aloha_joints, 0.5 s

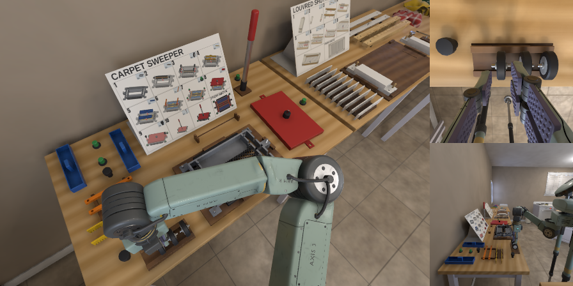R joints 36 111 -66 124 -60 97 74, 520 187 90, 0 0 -100, 34 -94 0, 25. Torso joints 579. Base. Camera 371 85 694, 55 -17 -82, -26 -96 2
[0.631, 1.929, -1.158, 2.162, -1.043, 1.686, 1.293, 0.21, 0.579, 0.000, 0.000, 0.000]

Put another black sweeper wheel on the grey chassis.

[0.631, 1.913, -1.180, 2.181, -1.065, 1.670, 1.297, 0.21, 0.580, 0.000, 0.000, 0.000]
